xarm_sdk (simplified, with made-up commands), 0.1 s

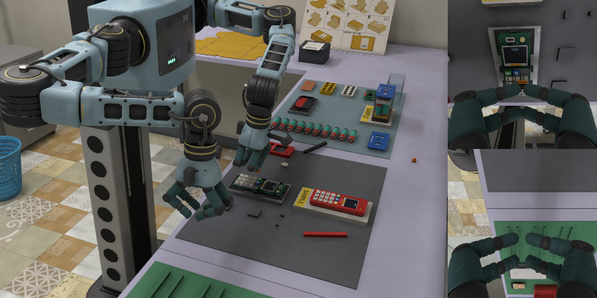R 372 -419 927, 0 -12 -99, 100 0 0, 7, tips 19 -12 110, 19 12 109, -19 12 109, -19 -12 109. L 370 -111 868, -12 2 -99, -4 -100 -1, 3, tips 19 9 109, 19 -10 110, -19 -7 108, -19 7 108. Base. Camera 713 -1099 1492, -34 81 -48, 92 39 0
right.set_servo_cartesian([371.7, -419.3, 926.9, -179.8, 7.1, 90.1])
right.set_gripper_position(57)
right.move_thumb(18.6, -12.0, 109.5)
right.move_index(18.6, 11.7, 109.2)
right.move_middle(-18.6, 11.6, 108.6)
right.move_ring(-18.6, -12.1, 109.2)
left.set_servo_cartesian([369.9, -110.5, 868.3, -179.3, 7.0, -2.4])
left.set_gripper_position(19)
left.move_thumb(18.6, 9.0, 109.2)
left.move_index(18.6, -9.7, 109.5)
left.move_middle(-18.6, -7.0, 108.2)
left.move_ring(-18.6, 6.7, 107.9)
base.move(0.0, 0.0, 0.0)

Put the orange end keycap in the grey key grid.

right.set_servo_cartesian([372.0, -418.3, 927.1, -179.8, 7.2, 90.1])
right.set_gripper_position(60)
right.move_thumb(18.6, -12.8, 109.3)
right.move_index(18.6, 11.8, 109.1)
right.move_middle(-18.6, 11.1, 108.4)
right.move_ring(-18.6, -11.6, 109.0)
left.set_servo_cartesian([368.6, -115.3, 834.0, -180.1, 6.6, -0.1])
left.set_gripper_position(0)
left.move_thumb(18.6, 6.8, 107.8)
left.move_index(18.6, -5.9, 107.3)
left.move_middle(-18.6, -5.7, 107.4)
left.move_ring(-18.6, 5.7, 107.1)
